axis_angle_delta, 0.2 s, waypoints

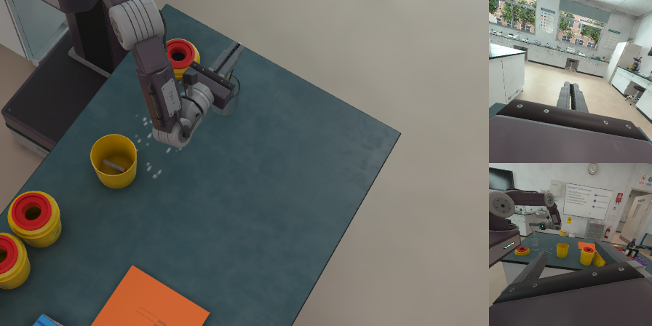R 405 -62 326, 0 100 -10, 93 4 36, 110. L 29 567 215, -100 2 -9, 2 100 0, 7. Camera 863 962 1710, -37 -14 -92, -51 86 7

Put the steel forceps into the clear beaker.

right position: 0.0 0.0 0.0; rotation: 0.66 -0.75 -0.01 0.1
left position: 0.3 -0.1 -2.2; rotation: -0.41 -0.81 -0.42 0.1; gripper: 0.0
